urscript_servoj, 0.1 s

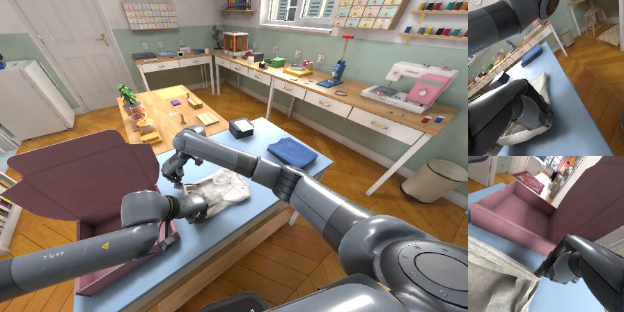R joints 58 17 -48 77 77 -73 -39, 570 104 64, 0 -1 -100, -9 100 -1, 0, tips 10 48 122, 23 43 122, 6 46 63, -14 43 56. L joints 44 69 -72 143 41 -47 32, 390 30 66, 1 -3 -100, -49 87 -3, 0, tips 15 -39 124, 24 -49 124, 6 -52 125, -13 -48 121. Torso joints 579. Base. Head -14 43. Camera 130 -21 579, 71 -18 -68, -25 -97 0
servoj([1.0037, 0.2956, -0.8398, 1.3502, 1.3364, -1.2711, -0.6842]) # right
rq_move(255) # right
set_thumb([0.010, 0.048, 0.122]) # right
set_index([0.023, 0.043, 0.122]) # right
set_middle([0.006, 0.046, 0.063]) # right
set_ring([-0.014, 0.043, 0.056]) # right
servoj([0.7669, 1.2064, -1.2498, 2.4910, 0.7112, -0.8199, 0.5592]) # left
rq_move(255) # left
set_thumb([0.015, -0.039, 0.124]) # left
set_index([0.024, -0.049, 0.124]) # left
set_middle([0.006, -0.052, 0.125]) # left
set_ring([-0.013, -0.048, 0.121]) # left
set_torso([0.579])
set_base([0.000, 0.000, 0.0000])
set_head([-0.2504, 0.7497])

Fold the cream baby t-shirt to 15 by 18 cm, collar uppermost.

servoj([1.0249, 0.3478, -0.8343, 1.4055, 1.3594, -1.3038, -0.6460]) # right
set_thumb([0.019, 0.064, 0.115]) # right
set_index([0.022, 0.029, 0.114]) # right
set_middle([0.006, 0.045, 0.063]) # right
set_ring([-0.013, 0.043, 0.056]) # right
servoj([0.8016, 1.1951, -1.2177, 2.5025, 0.7416, -0.8392, 0.5857]) # left
set_thumb([0.020, -0.069, 0.111]) # left
set_index([0.022, -0.034, 0.117]) # left
set_middle([0.006, -0.042, 0.120]) # left
set_ring([-0.012, -0.048, 0.121]) # left
set_base([0.000, 0.000, -0.0002])
set_head([-0.2476, 0.7489])
